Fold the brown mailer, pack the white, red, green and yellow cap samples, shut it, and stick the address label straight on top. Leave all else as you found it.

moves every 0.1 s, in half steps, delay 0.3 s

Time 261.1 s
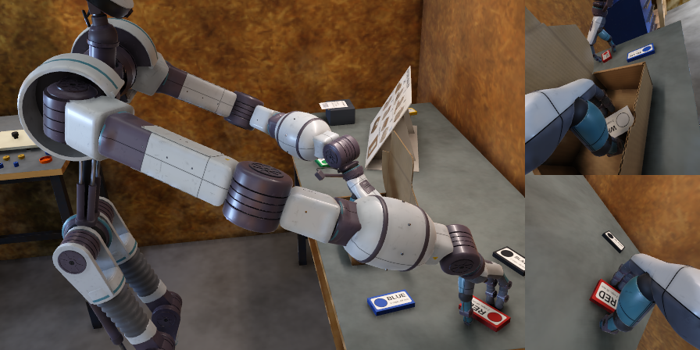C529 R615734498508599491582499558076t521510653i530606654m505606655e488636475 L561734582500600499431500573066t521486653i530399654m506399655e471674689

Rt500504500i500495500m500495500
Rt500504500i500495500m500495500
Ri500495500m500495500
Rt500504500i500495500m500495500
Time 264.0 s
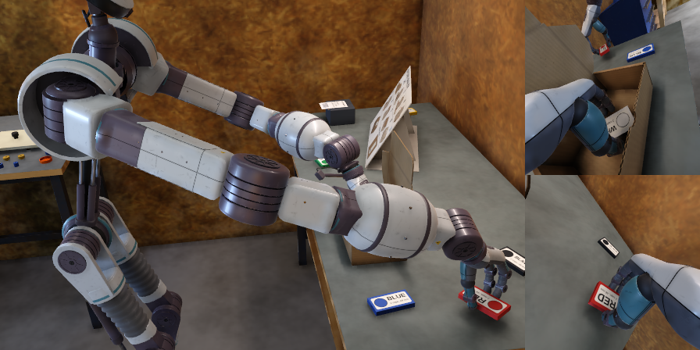C529 R615723498509599491581498558049t521521653i530590654m505591654e487629470 L561734582500600499431500573067t521486653i530399654m506398655e471674689

R386450515504476473500e405456389 L489388510501502497500t500503500i500496500m500497500
R387450521505476475500e407464405 L481396524500502496500i500497500
R392458535505478479500 L467418554501504493500
R398460547502480483500e432474441 L456442575500502491500
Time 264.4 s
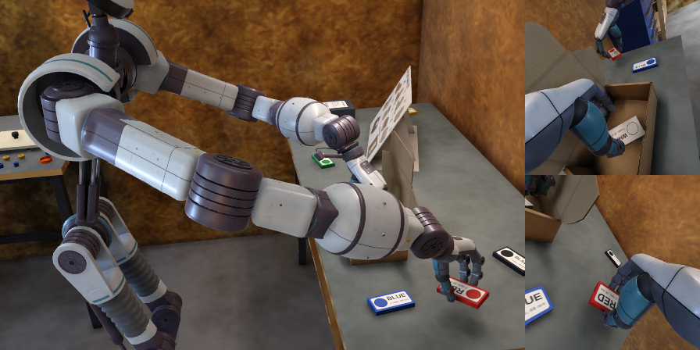C529 R599715500525597493572487568049t521521653i530590654m505591654e475618451 L561716582500600499431501573070t521488653i530397654m506397655e474668692

R415466561502484490500e449492459 L458470588499498494500
R429476567500490496500e456526469 L466492586498492496500
R441484572500494500500e469542480 L476502587497486499500
R445490584500496504500 L478516595497480504500
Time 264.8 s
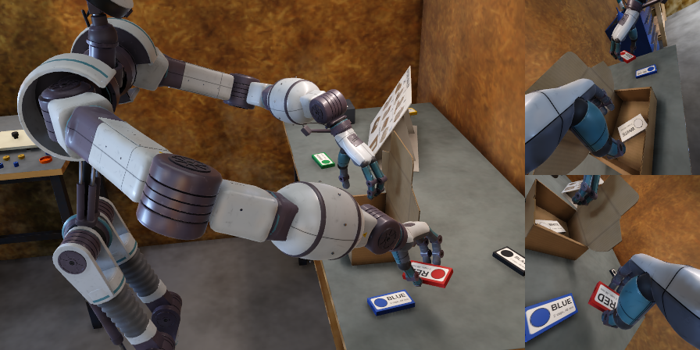C529 R579706507540592499559475577049t521521653i530590654m505591654e459610436 L554701593507600499433505574075t521490653i530394654m506394655e470661703

R451490600499498507500 L480520608496476505500
R461490611498502510500 L481520614496474505500
R466498615498504513500t502515498 L479526615494474506500e427476563
R469500616499504514500 L483528613495472507500
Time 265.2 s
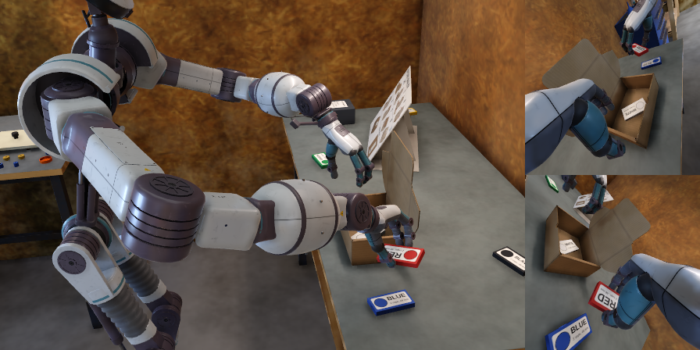C529 R567703522539592500556476579049t521521653i530590654m505591654e453617431 L549702611507600498425506566075t521490653i530394654m506394655e458660718

R472500614499504514500e560514554 L485528612497472506500
R477500614497504515500 L484528610497472506500
R479500615497502515500 L482528611497472506500
R484500619496502518500 L482528611497472506500
